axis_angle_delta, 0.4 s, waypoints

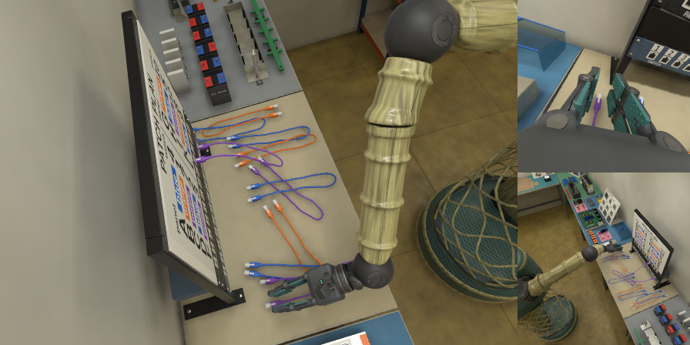R 981 -75 895, 92 -18 -34, -20 -98 0, 25. Base. Camera 981 39 1757, -11 -46 -88, -89 43 -12

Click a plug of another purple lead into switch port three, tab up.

position: 0.0 -0.4 -4.4; rotation: 0.04 0.43 -0.90 1.8
base: 0.0 0.0 0.0
